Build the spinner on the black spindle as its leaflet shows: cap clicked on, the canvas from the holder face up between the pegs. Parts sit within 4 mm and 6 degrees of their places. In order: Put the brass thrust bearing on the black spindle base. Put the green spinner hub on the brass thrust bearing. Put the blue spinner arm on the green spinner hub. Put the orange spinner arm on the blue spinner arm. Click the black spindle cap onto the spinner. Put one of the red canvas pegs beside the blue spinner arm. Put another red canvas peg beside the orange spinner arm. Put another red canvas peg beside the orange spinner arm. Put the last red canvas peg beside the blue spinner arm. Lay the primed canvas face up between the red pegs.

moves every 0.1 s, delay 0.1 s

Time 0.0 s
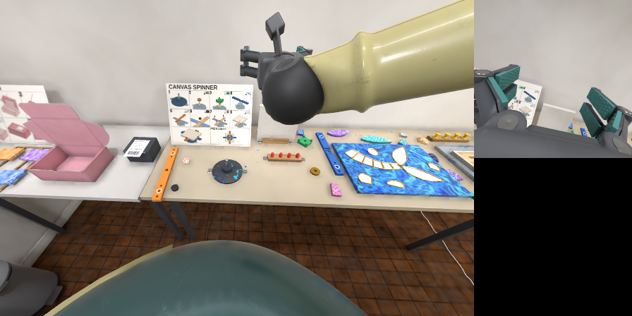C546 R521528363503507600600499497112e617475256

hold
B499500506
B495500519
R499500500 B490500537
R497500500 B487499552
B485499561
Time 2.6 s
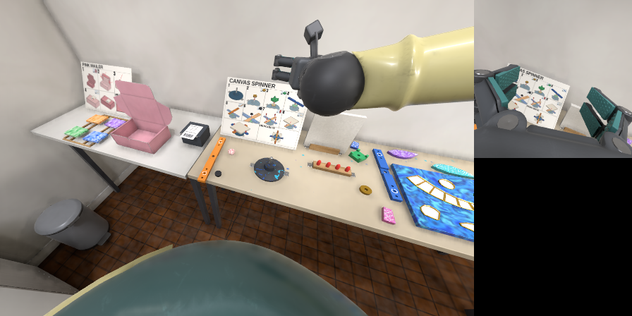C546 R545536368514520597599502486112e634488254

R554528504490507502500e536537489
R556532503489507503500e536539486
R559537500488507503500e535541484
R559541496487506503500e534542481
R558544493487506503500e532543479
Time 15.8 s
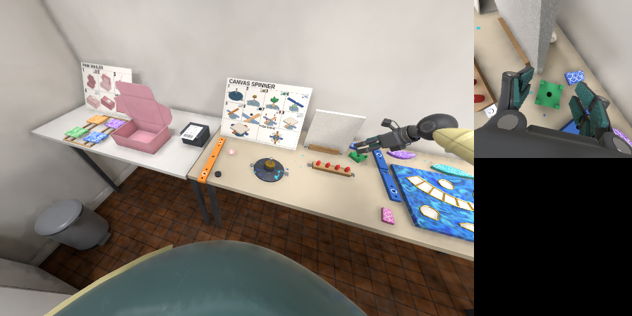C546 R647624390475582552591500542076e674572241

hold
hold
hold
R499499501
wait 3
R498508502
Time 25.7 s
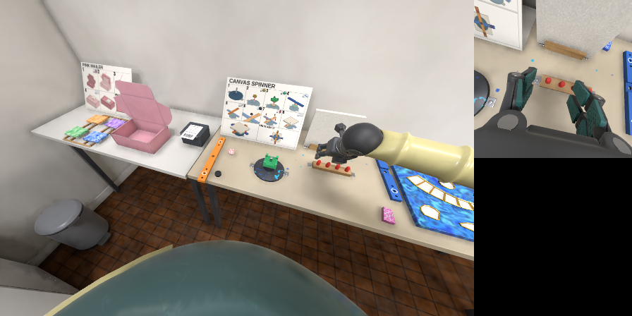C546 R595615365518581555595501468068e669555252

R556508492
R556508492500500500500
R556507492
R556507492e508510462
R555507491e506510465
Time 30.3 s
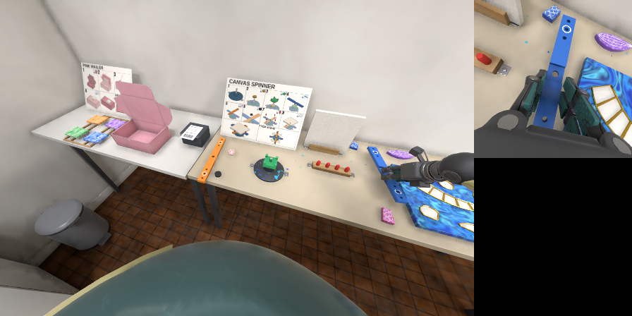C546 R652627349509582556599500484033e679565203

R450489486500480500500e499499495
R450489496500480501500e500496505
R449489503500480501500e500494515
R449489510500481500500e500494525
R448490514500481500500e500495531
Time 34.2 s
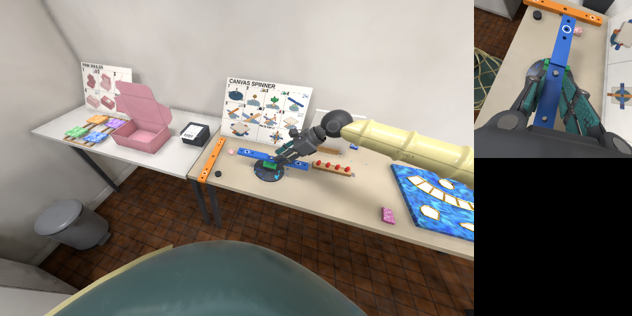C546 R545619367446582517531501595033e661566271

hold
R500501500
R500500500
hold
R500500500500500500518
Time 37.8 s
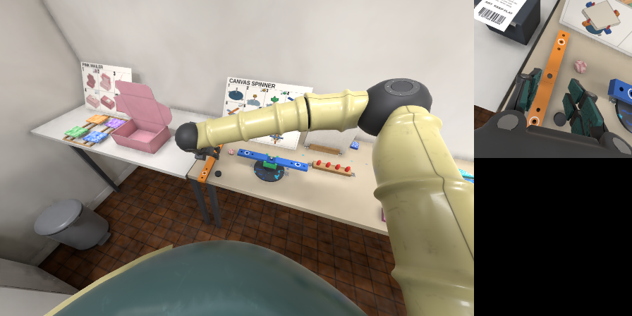C546 R470624377512582556598500479052e578541327

hold
R498500500
hold
hold
R502506502
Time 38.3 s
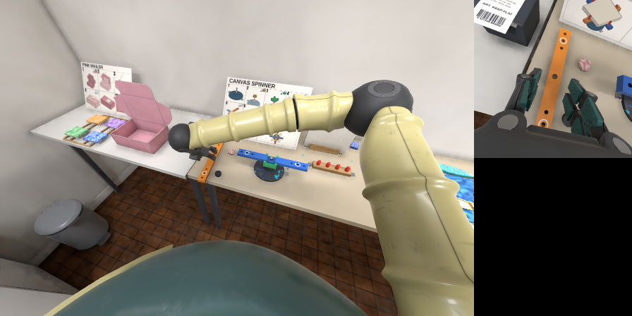C546 R467625378515582555597500474052e572543329

R504513503
R504519502500499500500
R503520501
R502518500
R500513500
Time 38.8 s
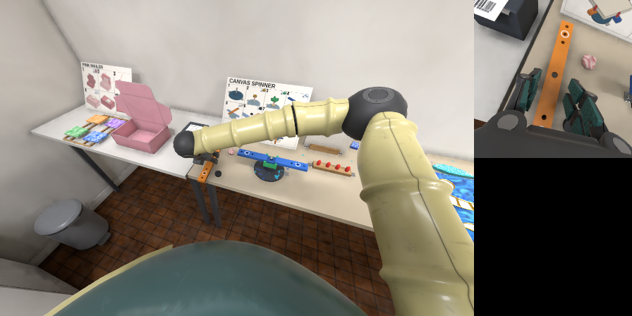C546 R469633379514582555597500475052e573546329

hold
R500502500
R500500500
hold
R500499500500500500460
R500499500500500500460
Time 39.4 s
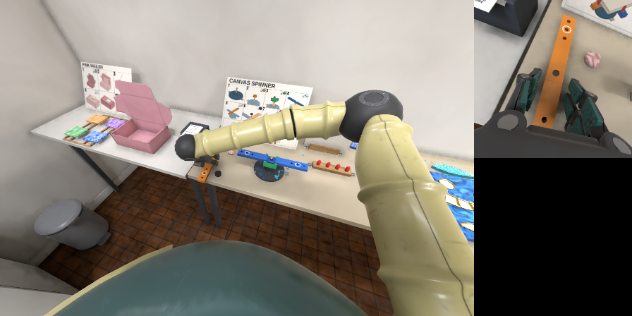C546 R469635379514582555597500475052e572548330

R500500500500500500460
R500500500500500500462
hold
hold
R500490500
R502480499
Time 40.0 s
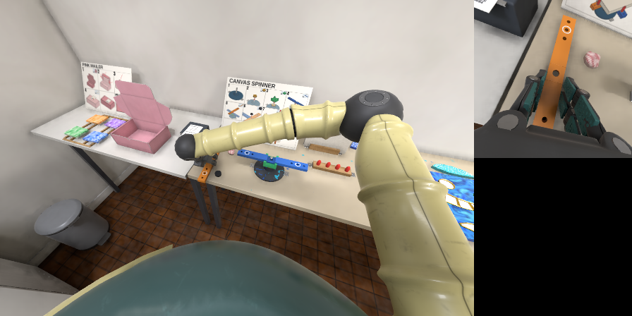C546 R469635379514582555597500475033e572548330

R514471496
R526467492500501500500
R538466489
R544467488500501500500
R547471487500502500500
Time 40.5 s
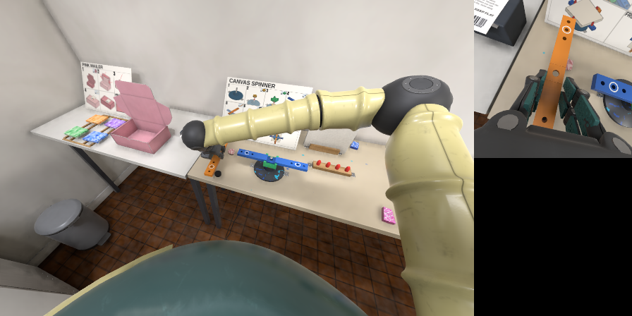C546 R481619375514582555597500475033e584539325

R550475486500502499500
R552483485500502499500
R554491484500502499500
R556497484500502500500
R555500484500502500500
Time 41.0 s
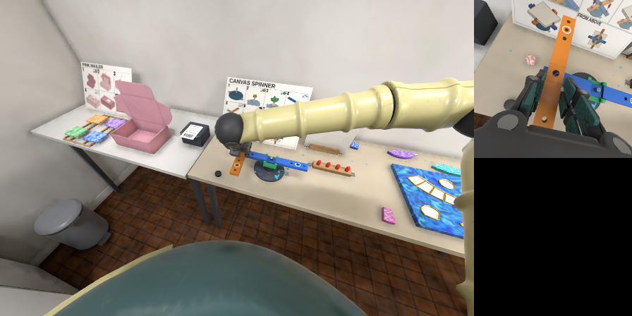C546 R508610368516582555596500472033e609531312

R551501485499502499500e544502470
R545502487499502499500
R535503490
R524502493500501500500
R512500496
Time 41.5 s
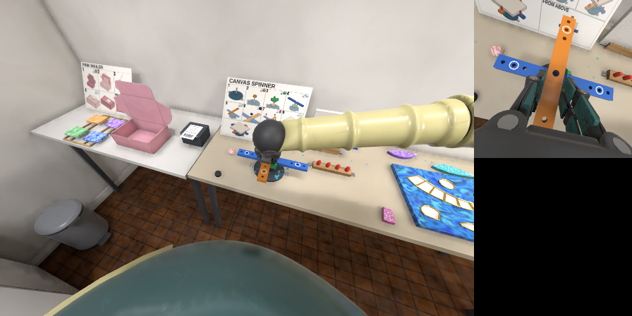C546 R531611361517582554595500469033e631532297

hold
R500500500
hold
R500500500
R500504501
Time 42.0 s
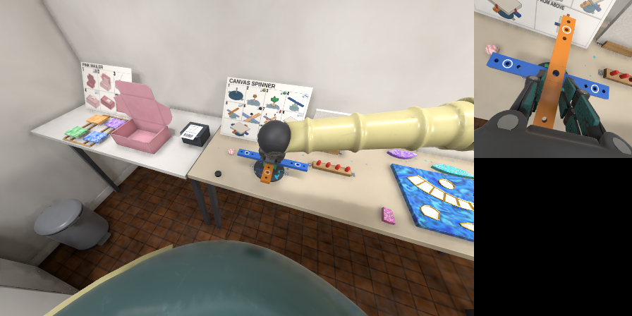C546 R533611360517582554595500469033e634532294

R501509502500501499500
R501511502
R500509500
R500508499
R500508500
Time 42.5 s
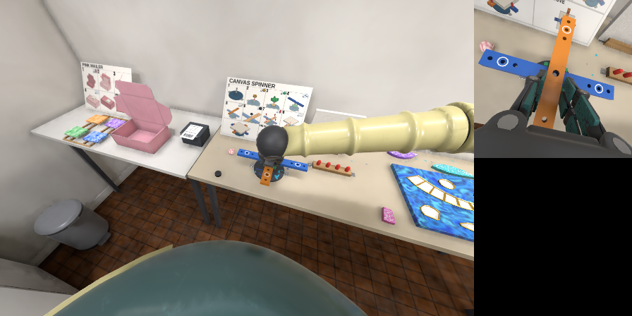C546 R534616361519582553595499468033e633534296

R500508500
R499508500
R500508500
R500506500
hold
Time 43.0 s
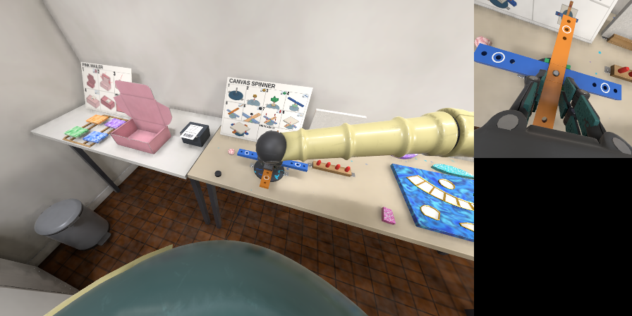C546 R534620361518582554595499468033e633537297

hold
R500501500500500500518
hold
hold
hold
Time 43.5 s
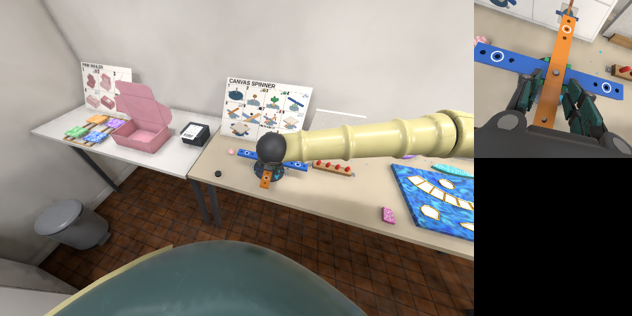C546 R534621361518582554595500468051e633537297

hold
hold
R499490500
R496482500500499500500
R481482501500495500500
R465488503500490500500
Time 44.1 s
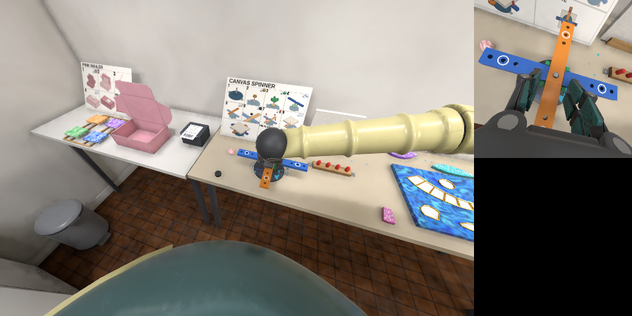C546 R532616361518582554595500470052e633535297

R453495505500487500500e475501521
R448502504499485500500e473506524
R447509503499483500500
R447512503500483500500
R447515502500483501500
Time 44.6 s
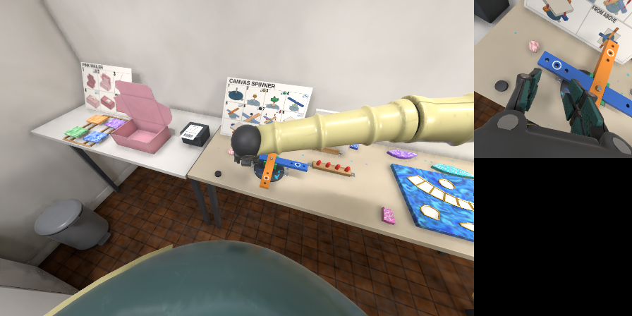C546 R507616363503583556600499496052e619535307

R447515502500483501500
R452515501500483501500
R458513501500485501500
R468510501500489501500
R478506501500493501500
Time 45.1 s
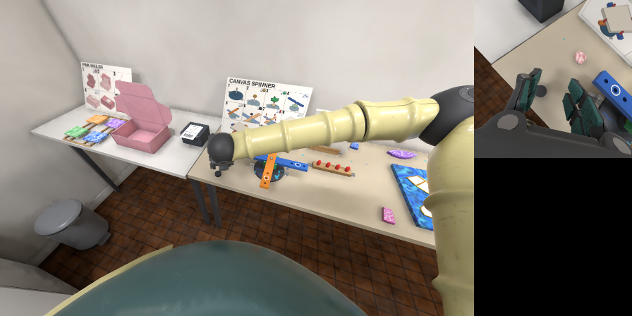C546 R481624364487583554597499524052e604541318

R489503500500496501500
R497501500500498500500
hold
hold
R501507501
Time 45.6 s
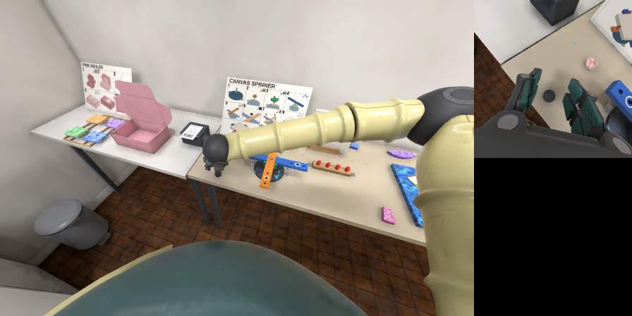C546 R477625364484583553596500529052e600542320

R502515502
R502520502
R501522501e501518504
R501518501e501516503
R501514500e500510502
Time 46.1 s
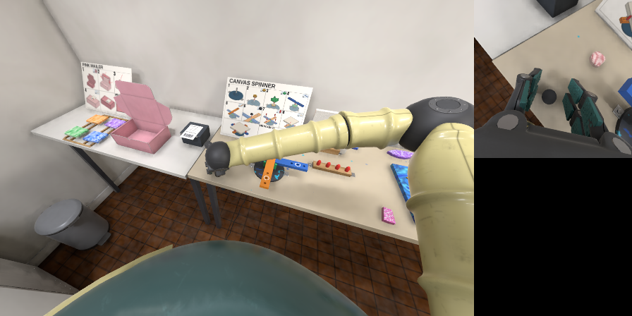C546 R478634365484583553596500529052e601548321

R500507500
hold
hold
R500501500500500500490
R500500500500500500490
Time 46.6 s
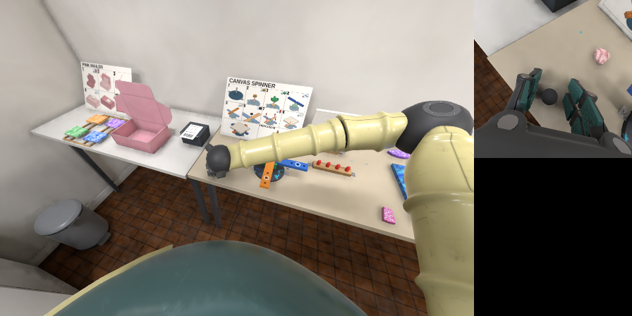C546 R478636365484583553596500529051e600550322

R500501500500500500490
R500501500500500500460
R500501500500500500490
R499501501500500500470
hold
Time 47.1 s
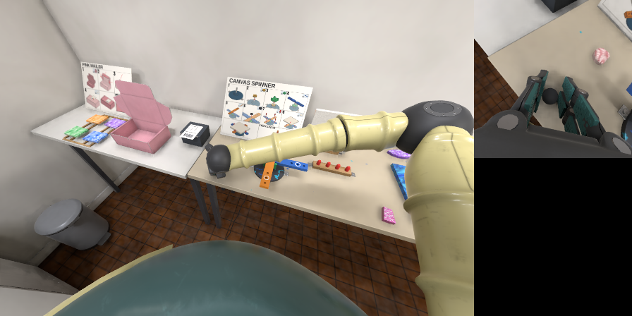C546 R478635365484583553596500529031e601550322

hold
hold
hold
R502492500
R506481500
R521473500500501500500
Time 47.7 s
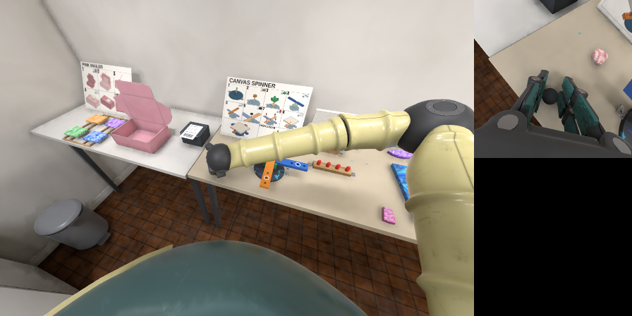C546 R479633364484583553596500529029e601549321

R536472499500502500500
R546473500500502500500
R550475502499502500500
R551477504499502500500
R552478506500503500500
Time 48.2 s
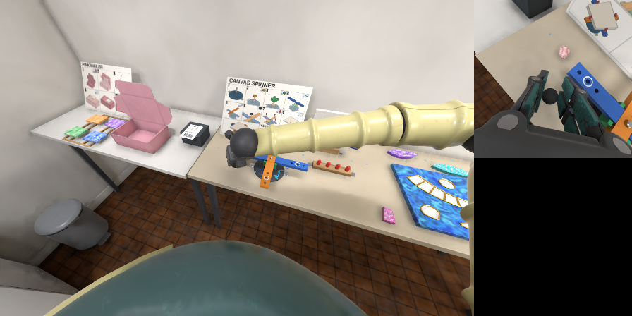C546 R500619365486583553597500526029e618539309

R553482508
R553485509500502499500
R550491511500503500500e533501469
R545496511e528505473
R535499509e519505480
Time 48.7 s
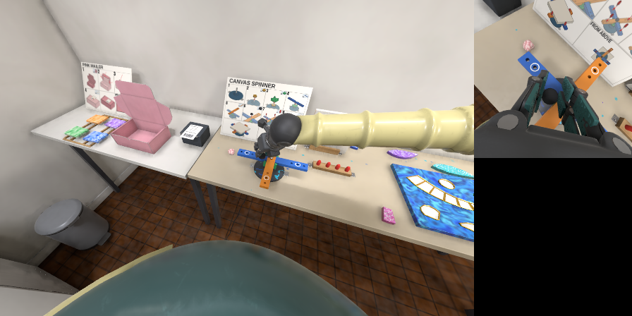C546 R527612370488583554598501522029e639536291

R524500506500501499500
R512500503
hold
hold
hold
R499504499
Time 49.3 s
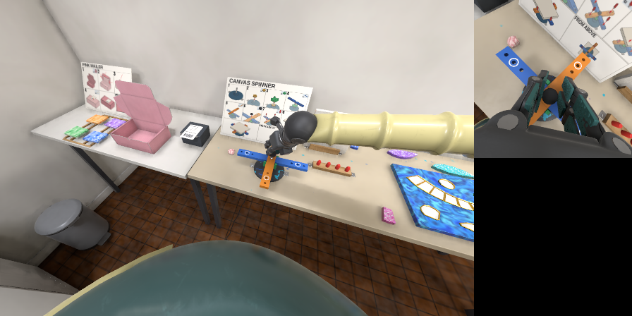C546 R536612372489583554598500521029e645537284

R499508499
R499510500
R500509500
R500508500
R500507500
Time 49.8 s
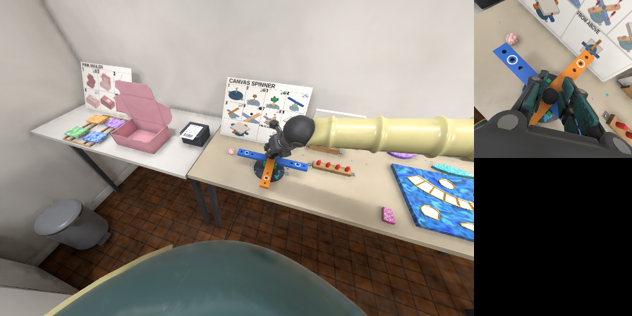C546 R536615372489583554598500520029e645539285

R500507500
R500507500
hold
hold
R500503500
R500500500
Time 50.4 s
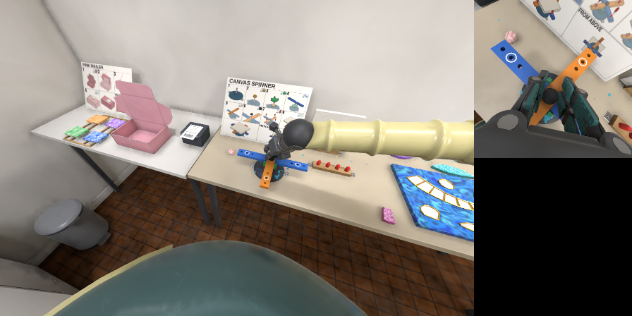C546 R536617372489583555598500521029e645540286

R500498500
R500497500
hold
hold
R500497500500500500510
hold
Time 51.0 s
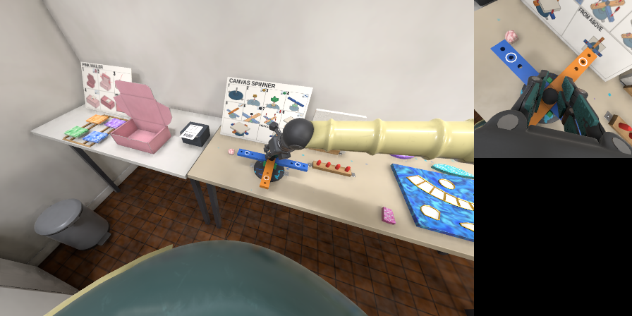C546 R536617372489583554598500521029e645540286

hold
hold
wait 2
R502491500
R506484501500501500500
R521485502500504500500
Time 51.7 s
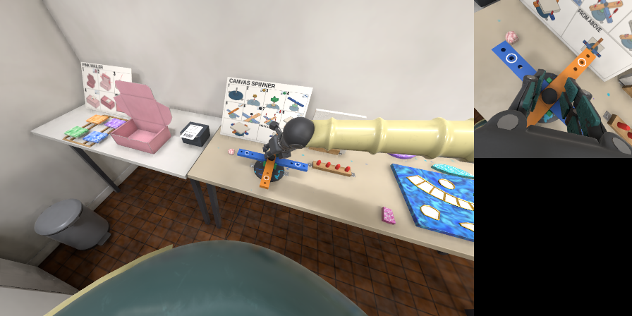C546 R536615372489583554598500521039e645539285

R537493503500506500500e518501477
R548501504500507500500e522507473
R552506504500508500500e523510472
R552509504500509500500
R552511503500509500500
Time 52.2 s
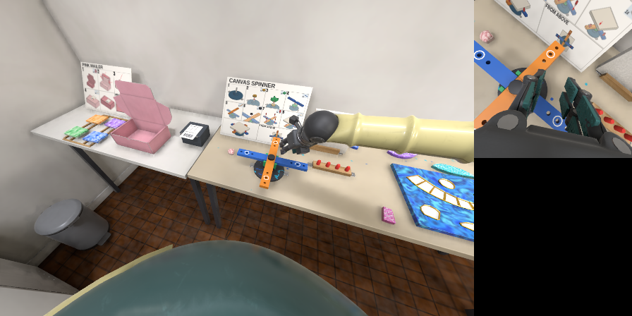C546 R556612374494583555599500510039e654539273

R552513502501509499500
R551513502501509499500
R546511502500508500500
R540510502500507500500
R530507501500506500500
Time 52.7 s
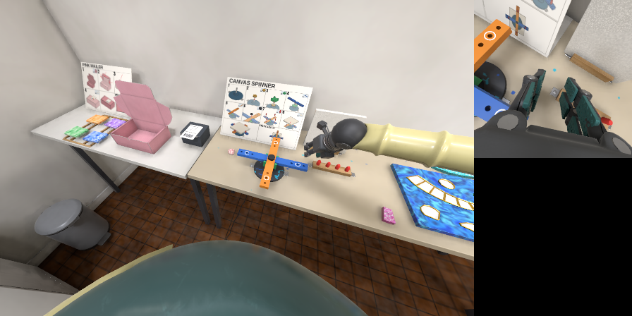C546 R583619375503583556600500494039e663544260

R521505500500504499500e506507491
R510503500500502499500
hold
R500500501
hold
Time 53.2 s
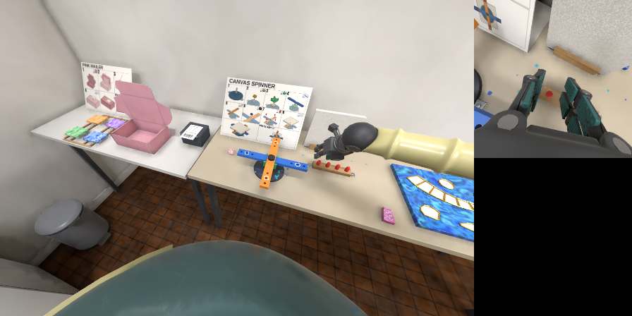C546 R593622375507583556599500488039e666547255

R500499500
hold
R500505501500500500490
R501516503
R501524504
R500523502
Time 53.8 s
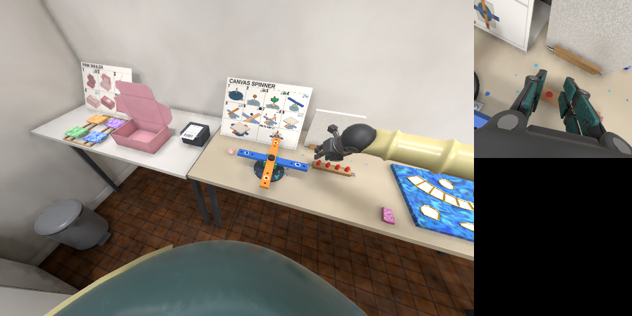C546 R593624376507583556599500488030e666548256

R499516500
hold
hold
hold
R500500500500500500471
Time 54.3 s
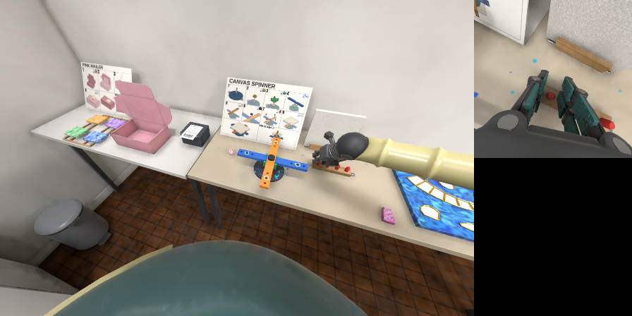C546 R593631376507583556599500488029e666552258

hold
hold
hold
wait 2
R499491500
R497482500
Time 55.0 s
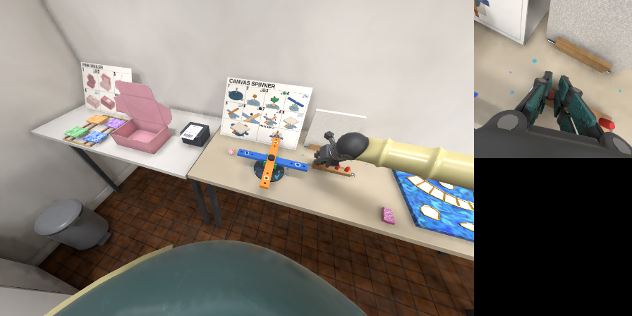C546 R593632376507583556599500488015e666552258

R488477501500499500500
R476478502500498500500
R463481504500498500500e488490520
R454482505500497500500
R450483505500496500500
